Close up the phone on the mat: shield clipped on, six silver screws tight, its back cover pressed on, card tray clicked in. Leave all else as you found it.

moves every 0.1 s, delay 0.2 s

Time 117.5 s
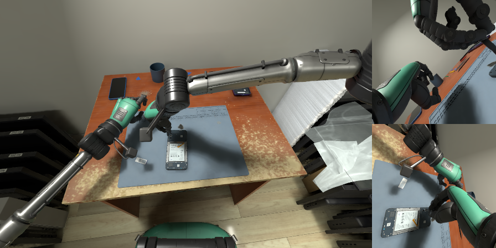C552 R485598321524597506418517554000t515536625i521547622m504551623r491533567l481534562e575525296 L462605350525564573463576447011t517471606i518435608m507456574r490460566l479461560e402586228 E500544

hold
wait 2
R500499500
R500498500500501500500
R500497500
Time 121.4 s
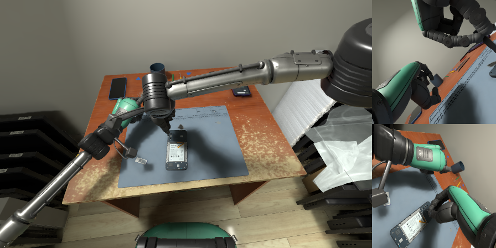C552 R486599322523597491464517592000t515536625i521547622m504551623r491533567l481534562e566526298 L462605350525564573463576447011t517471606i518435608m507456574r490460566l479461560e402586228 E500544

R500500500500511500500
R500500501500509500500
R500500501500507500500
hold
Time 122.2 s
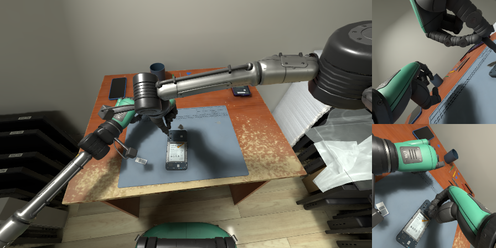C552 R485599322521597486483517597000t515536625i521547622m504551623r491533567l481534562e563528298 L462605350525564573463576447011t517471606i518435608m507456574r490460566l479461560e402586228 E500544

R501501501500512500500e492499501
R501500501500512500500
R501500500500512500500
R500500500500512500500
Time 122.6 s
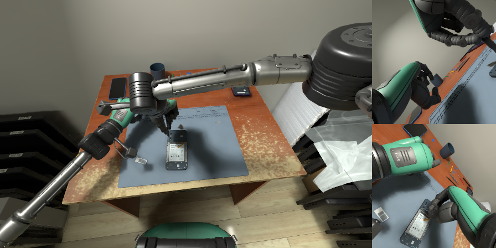C552 R486599322518597483501517598000t515536625i521547622m504551623r491533567l481534562e560528299 L462606350525564573463576446011t517471606i518435608m507456574r490460566l479461560e402586228 E500544

R500500500500511500500
R500500500500511499500
R501500501500512500500
R501500501500512500500
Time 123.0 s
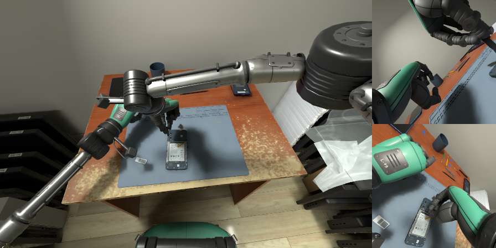C553 R485598322515597480515517597000t515536625i521547622m504551623r491533567l481534562e557528298 L462605350525564573463576447011t517471606i518435608m507456574r490460566l479461560e402586228 E500544

R501500501500512500500
R500500500500511500500
R501500500500512500500
R501501500500512500500
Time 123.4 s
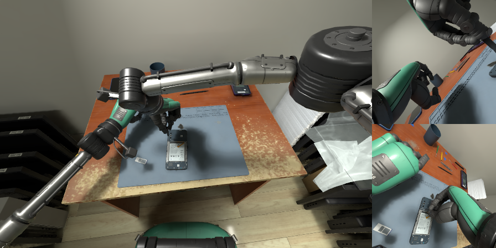C553 R486598322512597478531517593000t515536625i521547622m504551623r491533567l481534562e555530298 L462605350525564573463576447011t517471606i518435608m507456574r490460566l479461560e402586228 E500544

R501501500500512500500
R500500500500511500500
R501500500500511500500e495500499
R501500501500509500500
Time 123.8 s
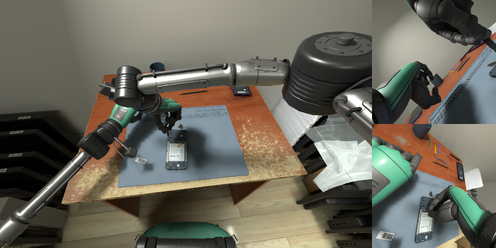C553 R486598322508597477546517587000t515536625i521547622m504551623r491533567l481534562e553531298 L462605350525564573463576447011t517471606i518435608m507456574r490460566l479461560e402586228 E500544

R501500501500507500500
hold
hold
R500499500500501500500
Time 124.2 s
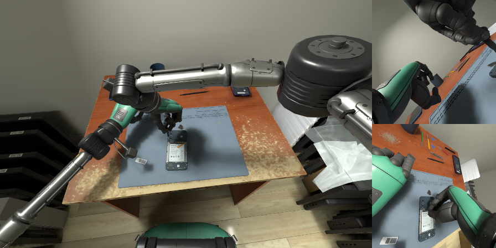C552 R486599323505597476556517581000t515536625i521547622m504551623r491533567l481534562e552532298 L462606350525564573463576447011t517471606i518435608m507456574r490460566l479461560e403586228 E500544

R500498499
R500498499500502500500
R500498500500502500500
hold
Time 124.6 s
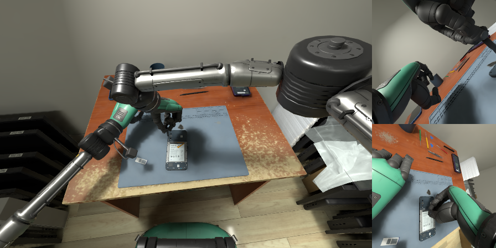C552 R486598323505597476557517580000t515536625i521547622m504552623r491533567l481534562e552532298 L462606350525564573463576447011t517471606i518435608m507456574r490460566l479461560e402586228 E500544

R500499500
hold
hold
R499499500500490500500
R499498499500478500500
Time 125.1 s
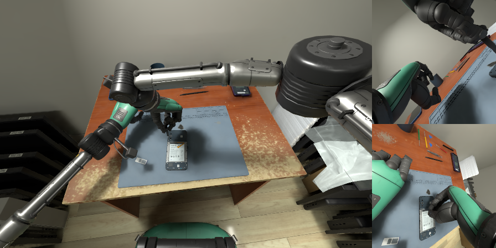C552 R486598323504597476559517579000t515536625i521547622m504552623r491533567l481534562e551532298 L462606350525564573463576447011t517471606i518435608m507456574r490460566l479461560e402586228 E500544

R498498498500464500500e517489501
R498499498501455500500
R498499498501449500500
R499500497500448500500e529490499
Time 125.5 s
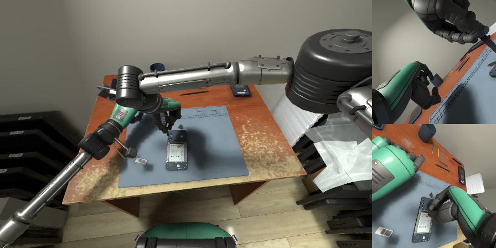C552 R485598322514597480519517597000t515536625i521547622m504552623r491533567l481534562e557529298 L462606350525564573463576447011t517471606i518435608m507456574r490460566l479461560e403586228 E500544

R499500497500448500500
R500500497500448500500
R501499497500448500500e532495494
R501499497500448500500
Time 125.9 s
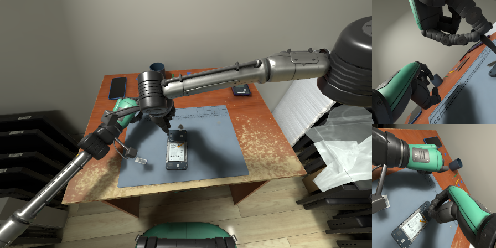C552 R485597321526597497443518580000t515536625i521547622m504552623r491533567l481534562e569526298 L462605350525564573463576447011t517471606i518435608m507456574r490460566l479461560e402586228 E500544

R501499497500448501500
R502501497500448501500e520500495
R503500498500449501500
R503500499500450500500
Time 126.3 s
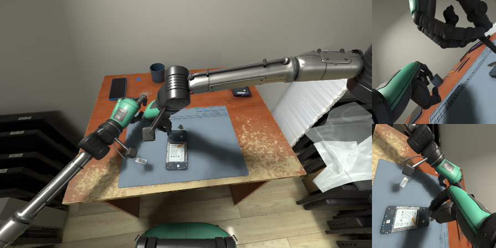C552 R486598321522597513406518530000t515536625i521547622m504552623r491533567l481534562e578525295 L462606350525564573463576447011t517471606i518435608m507456574r490460566l479461560e402586228 E500544

R502499499499449500500
R503500499499448500500
R503500500500447500500
R503500500500447500500e482514504
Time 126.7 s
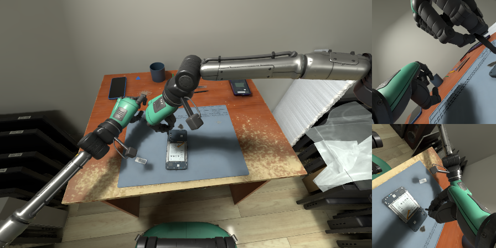C553 R486597320509597524409518463000t515536625i521547622m504552623r491533567l481534562e580529295 L462605350525564573463576447011t517471606i518435608m507456574r490460566l479461560e402586228 E500544

R502500501500447500500
R502499501500448500500
R502501501500456500500e474504505
R501500501500468500500
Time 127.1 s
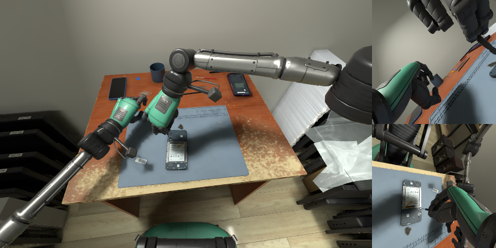C552 R487597321491597523457517412000t515536625i521547622m504552623r491533567l481534562e571535296 L462605350525564573463576447011t517471606i518435608m507456574r490460566l479461560e402586228 E500544

R501500501
R500500500501499500500
R500500500501509499500
R500501499500512499500
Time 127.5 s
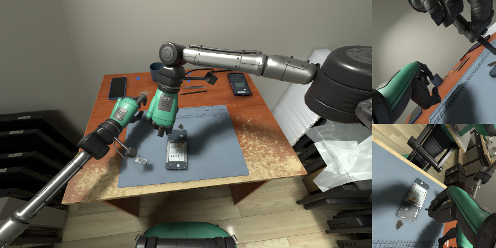C553 R485603322484597520483517403000t515536625i521547622m504552623r491533567l481534562e565541299 L460611350524564573463576446011t517471606i518435608m507456574r490460566l479461560e401592228 E500544

R500500500500511500500
R500500500500509500500
R500500499500505500500
R500500499
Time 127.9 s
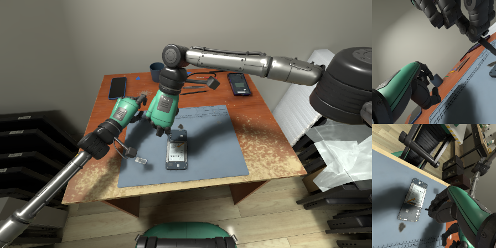C553 R487597321489597522467518407000t515536625i521547622m504552623r491533567l481534562e569535297 L462605350525564573463576447011t517471606i518435608m507456574r490460566l479461560e402586228 E500544

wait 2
R500500500
R500501500
hold
R500501500
hold
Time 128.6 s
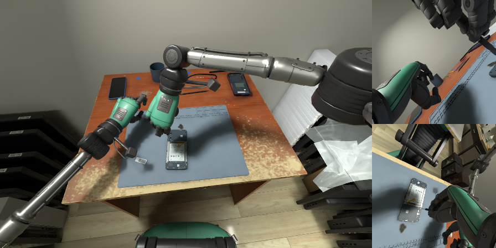C553 R487598321489597522467518407000t515536625i521547622m504552623r491533567l481534562e569535297 L462605350525564573463576447011t517471606i518435608m507456574r490460566l479461560e402586228 E500544

R501501500
hold
hold
hold
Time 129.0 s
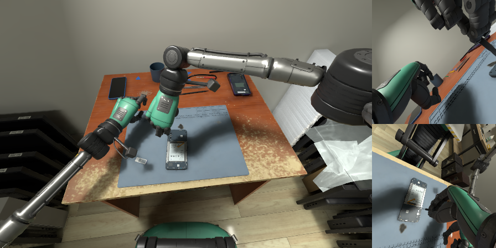C553 R487598321489597522467518407000t515536625i521547622m504552623r491533567l481534562e569536297 L462605350525564573463576447011t517471606i518435608m507456574r490460566l479461560e402586228 E500544

R499500500500505500500
R499500499500510500500e506496499
R500500499500512500500
R500499499500512500500
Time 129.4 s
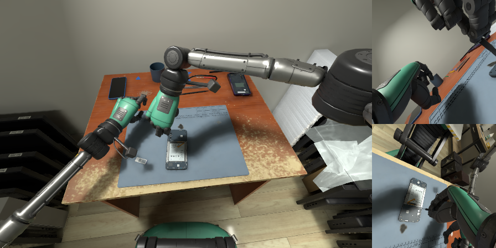C553 R487598321490597523461518410000t515536625i521547622m504551623r491533567l481534562e570535297 L462605350525564573463576447011t517471606i518435608m507456574r490460566l479461560e402586228 E500544

R500500500500512500500
R499500500500512500500
R499500499500511500500
R499500499500511501500
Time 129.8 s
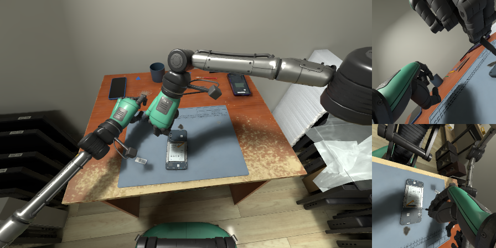C552 R487598321494597525446518418000t515536625i521547622m504552623r491533567l481534562e573535296 L462605350525564573463576447011t517471606i518435608m507456574r490460566l479461560e402586228 E500544

R500500500500512501500
R500500500500512500500
R499500500500511500500
R499500499500511500500e504494499
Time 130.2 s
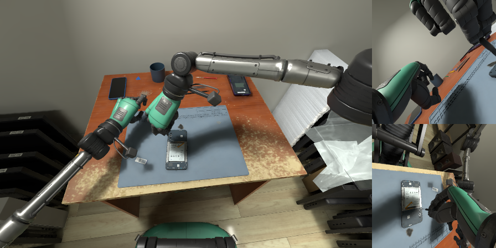C552 R487598321498597525433517427000t515536625i521547622m504552623r491533567l481534562e576534296 L462605350525564573463576447011t517471606i518435608m507456574r490460566l479461560e402586228 E500544

R499500499500512500500
R500499500500512500500
R500500500500512500500
R499500500500511500500
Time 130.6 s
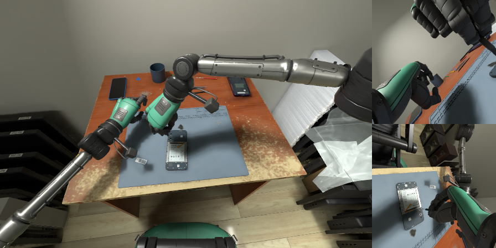C552 R487599321502597525423518439000t515536625i521547622m504552623r491533567l481534562e578533295 L462606350525564573463576447011t517471606i518435608m507456574r490460566l479461560e402586228 E500544

R499500500500509500500
R499500500500507500500
hold
hold
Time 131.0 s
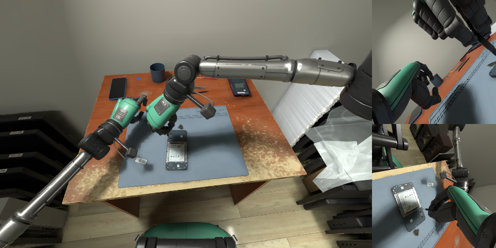C552 R486599321506597525415518451000t515536625i521547622m504552623r491533567l481534562e579532295 L462606350525564573463576447011t517471606i518435608m507456574r490460566l479461560e402586228 E500544

hold
R501499500
R500498500500501500500
R500497500500502500500
R500498500500502500500
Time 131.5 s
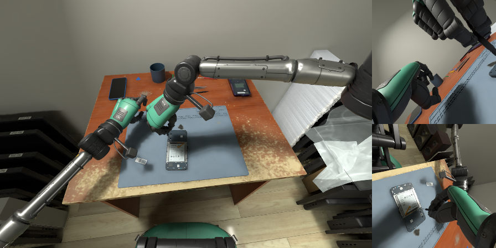C552 R486599321506597525415518451000t515536625i521547622m504552623r491533567l481534562e579532295 L462606350525564573463576447011t517471606i518435608m507456574r490460566l479461560e402586228 E500544

R500499500
hold
hold
R500500500500503500500
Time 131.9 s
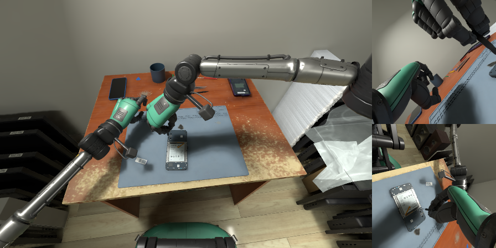C552 R486598321506597524414518453000t515536625i521547622m504552623r491533567l481534562e579531295 L462606350525564573463576447011t517471606i518435608m507456574r490460566l479461560e402586228 E500544

R500501499500505500500
R500501499500507500500
R499500500500507500500
R499500500500509500500e501494500
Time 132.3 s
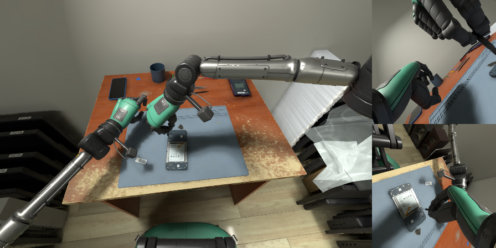C552 R486598320508597524411518458000t515536625i521547622m504552623r491533567l481534562e580531295 L462606350525564573463576447011t517471606i518435608m507456574r490460566l479461560e402586228 E500544

R499500500500510500500
R500500500500510501500
R500499500500509501500
R500499500500510500500
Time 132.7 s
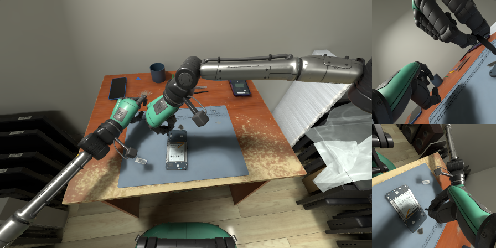C552 R486599320511597523406517470000t515536625i521547622m504552623r491533567l481534562e580529295 L462606350525564573463576447011t517471606i518435608m507456574r490460566l479461560e402586228 E500544

R499499500500510500500
R499500500500510500500
R499500500500510500500
R500500500500510500500e498493501
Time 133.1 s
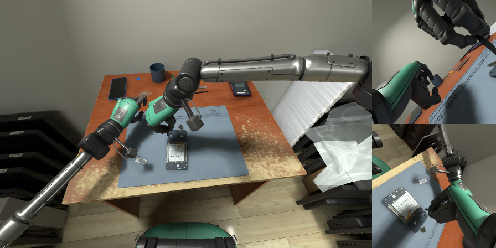C552 R486598321514597521403517485000t515536625i521547622m504552623r491533567l481534562e580528295 L462606350525564573463576447011t517471606i518435608m507456574r490460566l479461560e402586228 E500544

R500500500500510500500
R499499500500510500500
R499499500501510500500
R499500500501510500500
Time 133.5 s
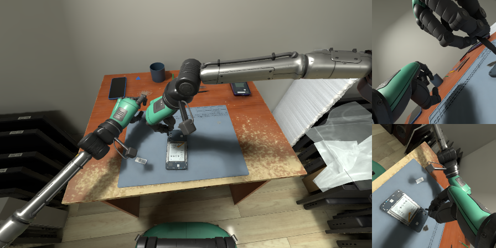C552 R486598320516597519402517497000t515536625i521547622m504552623r491533567l481534562e580525295 L462605350525564573463576447011t517471606i518435608m507456574r490460566l479461560e402586228 E500544

R500500500500509500500
R500500500500507500500
R500500500500506500500
R500500500
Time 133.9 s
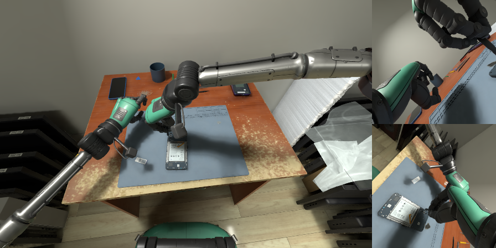C552 R486598320518597517402517509000t515536625i521547622m504552623r491533567l481534562e580524295 L462605350525564573463576447011t517471606i518435608m507456574r490460566l479461560e402586228 E500544

hold
hold
R500499500500502500500
R500499500500504500500
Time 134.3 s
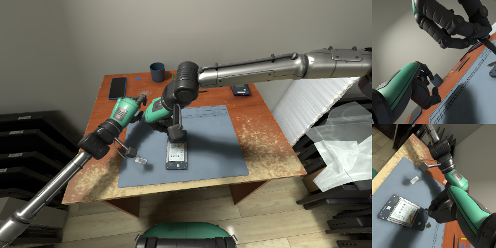C552 R486598320519597517402517512000t515536625i521547622m504552623r491533567l481534562e579524295 L462605350525564573463576447011t517471606i518435608m507456574r490460566l479461560e402586228 E500544

R500500500500507500500
R500500500500509500500
R500500500500511500500
R499499500500511500500e495496501
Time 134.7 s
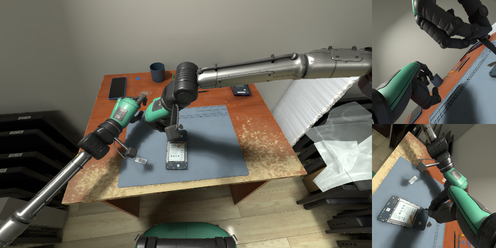C552 R486598321520597515404517521000t515536625i521547622m504552623r491533567l481534562e579524295 L462605350525564573463576447011t517471606i518435608m507456574r490460566l479461560e402586228 E500544

R499500500500510500500
R500500501500510500500
R500500501500511500500
R500499501500511500500
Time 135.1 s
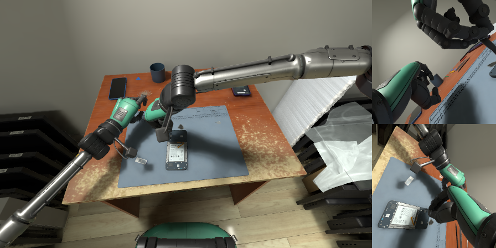C552 R486599321522597511408517535000t515536625i521547622m504552623r491533567l481534562e578523295 L462605350525564573463576447011t517471606i518435608m507456574r490460566l479461560e402586228 E500544

R499500500500510500500
R499500500500510500500
R500499500500510500500
R500499500500511500500
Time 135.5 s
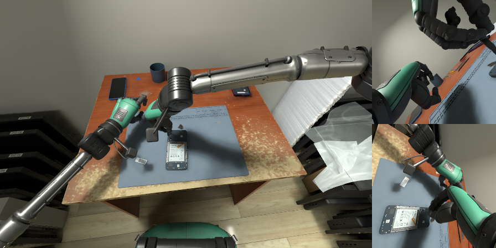C552 R486599321524597508414517548000t515536625i521547622m504552623r491533567l481534562e576524296 L462605350525564573463576447011t517471606i518435608m507456574r490460566l479461560e402586228 E500544

R500500500500511500500
R500500501500510499500e493497502
R499500501500510499500
R499500501500510500500
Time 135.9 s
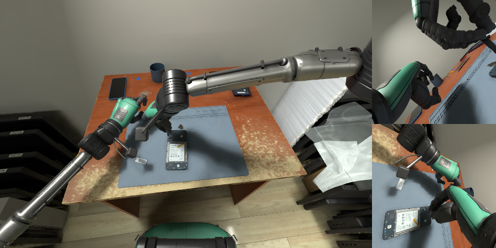C552 R486598321525597504422517560000t515536625i521547622m504552623r491533567l481534562e574524296 L462605350525564573463576447011t517471606i518435608m507456574r490460566l479461560e402586228 E500544

R500499500500509500500
R501499500500506500500
R500499500500503500500
hold
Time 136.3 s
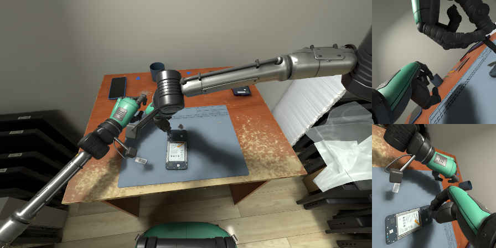C553 R486598321525597501430517569000t515536625i521547622m504552623r491533567l481534562e573523297 L462605350525564573463576447011t517471606i518435608m507456574r490460566l479461560e402586228 E500544

hold
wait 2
R500499500500501500500
R500499500500502500500
R500499500500502500500
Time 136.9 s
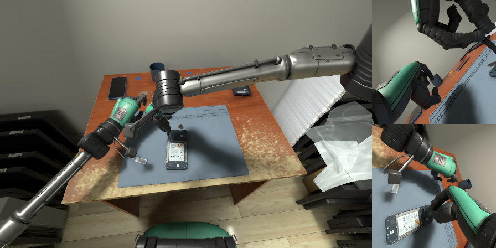C553 R486598321525597501431517570000t515536625i521547622m504552623r491533567l481534562e572523297 L462605350525564573463576447011t517471606i518435608m507456574r490460566l479461560e402586228 E500544

hold
R500499500500501500500
hold
hold
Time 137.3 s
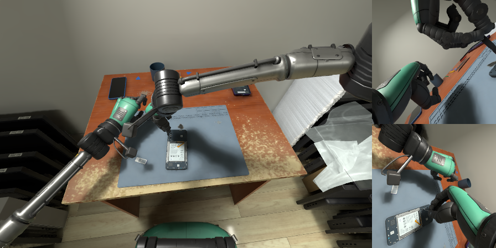C553 R486598321525597500432517571000t515536625i521547622m504552623r491533567l481534562e572523297 L462605350525564573463576447011t517471606i518435608m507456574r490460566l479461560e402586228 E500544

hold
R501500499
hold
R501501500
R500501500
hold
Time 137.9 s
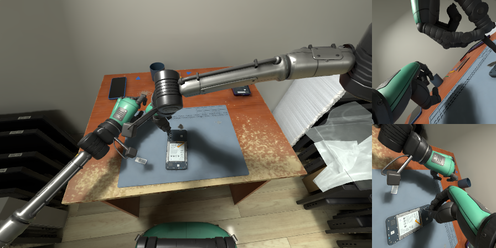C553 R486598321525597500432517572000t515536625i521547622m504552623r491533567l481534562e572523297 L462605350525564573463576447011t517471606i518435608m507456574r490460566l479461560e402586228 E500544

hold
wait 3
R500500500
hold
hold
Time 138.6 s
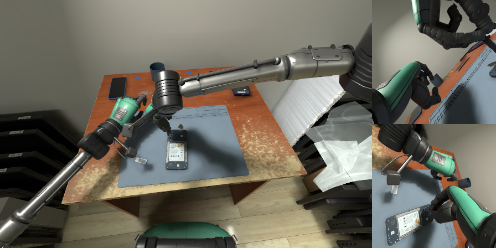C553 R486598321525597500432517572000t515536625i521547622m504552623r491533567l481534562e572523297 L462605350525564573463576447011t517471606i518435608m507456574r490460566l479461560e402586228 E500544

hold
R500500500
hold
hold
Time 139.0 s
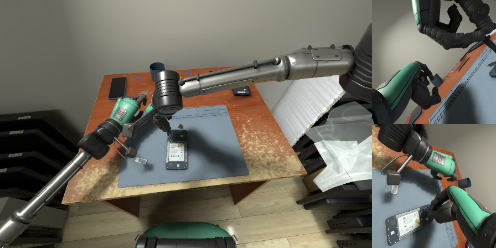C553 R486598321525597500432517572000t515536625i521547622m504552623r491533567l481534562e572523297 L462605350525564573463576447011t517471606i518435608m507456574r490460566l479461560e402586228 E500544

hold
R500500500500503500500
R499500500500506500500
R499500500500509500500
R500500501500512500500
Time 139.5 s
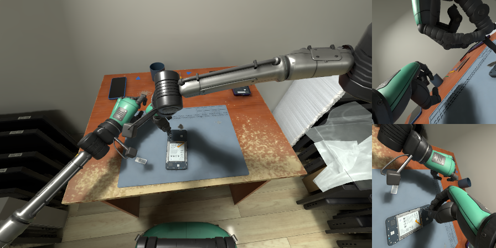C553 R486598321525597500434517573000t515536625i521547622m504552623r491533567l481534562e571524297 L462605350525564573463576447011t517471606i518435608m507456574r490460566l479461560e402586228 E500544

R500500501500513500500
R500500501500514500500
R500500500500514500500e491499501
R500500500500514500500
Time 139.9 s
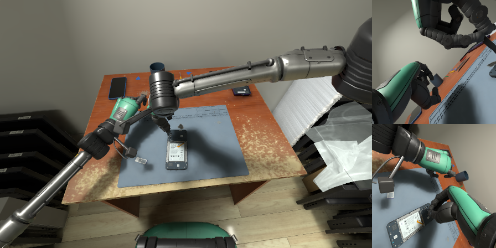C553 R485598321525597496447517583000t515536625i521547622m504552623r491533567l481534562e569524297 L462605350525564573463576447011t517471606i518435608m507456574r490460566l479461560e402586228 E500544

R500500501500513500500
R500500501500513500500
R500500501500513500500
R500500501500514500500
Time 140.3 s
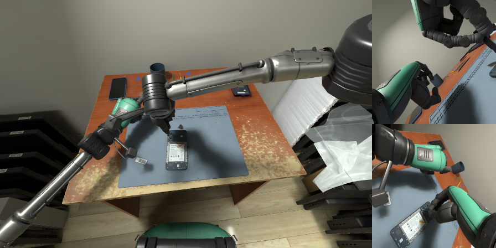C552 R485599322523597491464517592000t515536625i521547622m504552623r491533567l481534562e566525298 L462605350525564573463576447011t517471606i518435608m507456574r490460566l479461560e402586228 E500544

R500500501500514500500
R500500500500513500500
R500500500500511500500
R501500500500508500500e494498501
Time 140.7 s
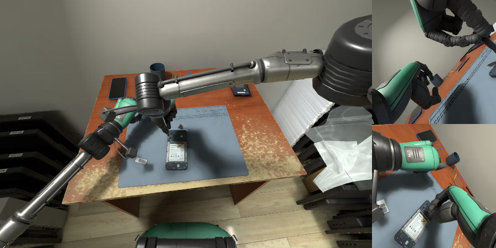C552 R485599322521597487482517597000t515536625i521547622m504552623r491533567l481534562e562526298 L462605350525564573463576447011t517471606i518435608m507456574r490460566l479461560e402586228 E500544

hold
R500500500
R500499500500500499500
R500500500
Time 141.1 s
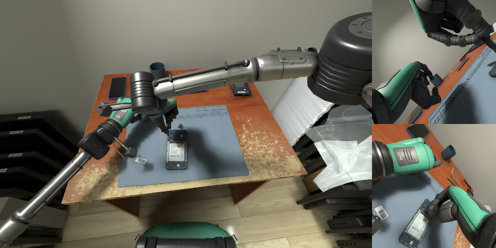C553 R485598322519597485491517598000t515536625i521547622m504552623r491533567l481534562e561525298 L462605350525564573463576446011t517471606i518435608m507456574r490460566l479461560e402586228 E500544

hold
R500500500500502500500
R500500500500504500500
R501500501500508500500
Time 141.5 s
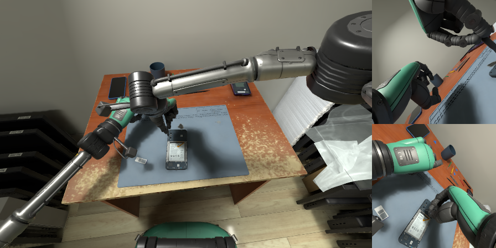C553 R485598322520597485492517598000t515536625i521547622m504552623r491533567l481534562e560525298 L462605350525564573463576447011t517471606i518435608m507456574r490460566l479461560e402586228 E500544

R501500501500511501500
R501500500500513501500
R500500500500514500500
R500500500500515499500
